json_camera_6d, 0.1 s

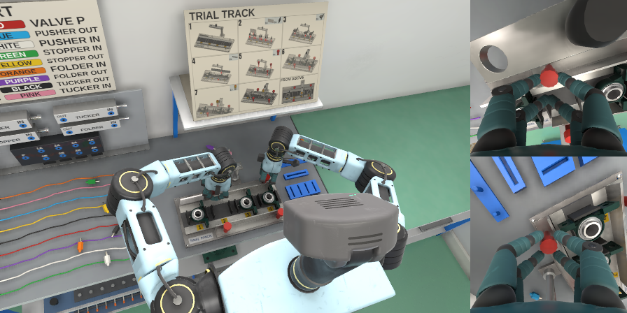R 117 74 1215, -13 58 81, -12 80 -59, 14, tips 19 -15 131, 19 15 131, -19 15 131, -19 -15 131. L -71 130 1148, -15 52 84, 99 10 12, 20, tips 21 19 130, 19 -17 130, -19 -5 129, -19 5 129. Base. Camera 1107, 15 -52 -84
{"right": {"position": [0.117, 0.074, 1.215], "rotation": [0.984, 0.176, 0.037, -0.120, 0.797, -0.592], "gripper": 0.014, "thumb": [0.019, -0.015, 0.131], "index": [0.019, 0.015, 0.131], "middle": [-0.019, 0.015, 0.131], "ring": [-0.019, -0.015, 0.131]}, "left": {"position": [-0.071, 0.130, 1.148], "rotation": [0.020, -0.848, 0.529, 0.988, 0.098, 0.120], "gripper": 0.020, "thumb": [0.021, 0.019, 0.130], "index": [0.019, -0.017, 0.130], "middle": [-0.019, -0.005, 0.129], "ring": [-0.019, 0.005, 0.129]}, "base": [0.000, 0.000, 0.000]}

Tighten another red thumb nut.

{"right": {"position": [0.116, 0.074, 1.215], "rotation": [0.984, 0.175, 0.037, -0.120, 0.797, -0.591], "gripper": 0.015, "thumb": [0.019, -0.015, 0.131], "index": [0.019, 0.016, 0.132], "middle": [-0.019, 0.015, 0.131], "ring": [-0.019, -0.015, 0.131]}, "left": {"position": [-0.072, 0.130, 1.146], "rotation": [0.036, -0.848, 0.529, 0.987, 0.112, 0.112], "gripper": 0.022, "thumb": [0.021, 0.021, 0.130], "index": [0.019, -0.019, 0.130], "middle": [-0.019, -0.007, 0.129], "ring": [-0.019, 0.007, 0.129]}, "base": [0.000, 0.000, 0.000]}
